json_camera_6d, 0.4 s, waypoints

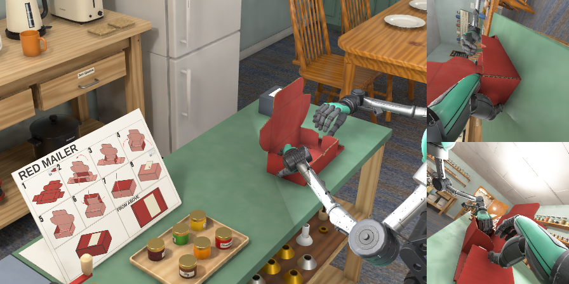R 376 -33 1887, -53 82 -21, -40 -46 -79, 40, tips 16 20 124, 21 75 125, 4 76 125, -12 76 121, -28 78 109. L 214 95 1761, -44 47 77, -58 51 -64, 5, tips 12 -37 123, 21 -56 123, 5 -58 124, -13 -60 121, -27 -62 109. Base. Camera 1805, 1 -86 -50
{"right": {"position": [0.376, -0.033, 1.887], "rotation": [0.751, 0.334, -0.569, -0.397, -0.459, -0.794], "gripper": 0.040, "thumb": [0.016, 0.020, 0.124], "index": [0.021, 0.075, 0.125], "middle": [0.004, 0.076, 0.125], "ring": [-0.012, 0.076, 0.121], "little": [-0.028, 0.078, 0.109]}, "left": {"position": [0.214, 0.095, 1.761], "rotation": [0.688, 0.724, -0.046, -0.576, 0.507, -0.642], "gripper": 0.005, "thumb": [0.012, -0.037, 0.123], "index": [0.021, -0.056, 0.123], "middle": [0.005, -0.058, 0.124], "ring": [-0.013, -0.060, 0.121], "little": [-0.027, -0.062, 0.109]}, "base": [0.000, 0.000, 0.000]}

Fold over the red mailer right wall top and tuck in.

{"right": {"position": [0.374, -0.032, 1.890], "rotation": [0.751, 0.332, -0.571, -0.399, -0.460, -0.793], "gripper": 0.043, "thumb": [0.015, 0.017, 0.125], "index": [0.021, 0.075, 0.125], "middle": [0.004, 0.076, 0.125], "ring": [-0.012, 0.076, 0.121], "little": [-0.028, 0.078, 0.109]}, "left": {"position": [0.212, 0.109, 1.769], "rotation": [0.687, 0.725, -0.055, -0.577, 0.497, -0.648], "gripper": 0.000, "thumb": [0.016, -0.052, 0.118], "index": [0.021, -0.053, 0.122], "middle": [0.005, -0.056, 0.123], "ring": [-0.012, -0.058, 0.120], "little": [-0.027, -0.062, 0.109]}, "base": [0.000, 0.000, 0.000]}
